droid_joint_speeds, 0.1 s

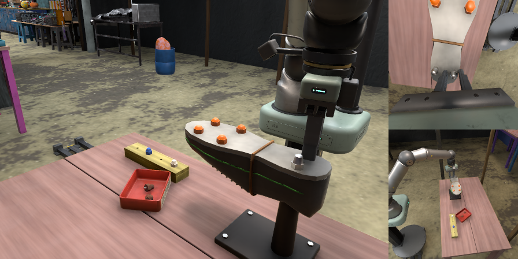R joints -13 38 17 72 -11 71 -73, 603 242 217, 1 0 -100, -97 -22 -1, 27. Torso joints 450. Base. Camera 1050 372 430, -71 -59 -40, -64 77 2

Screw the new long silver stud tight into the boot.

[0.26, 0.04, 0.45, 0.02, -0.28, 0.02, -1.88, 0.76, -0.001, 0.000, 0.000, 0.00]
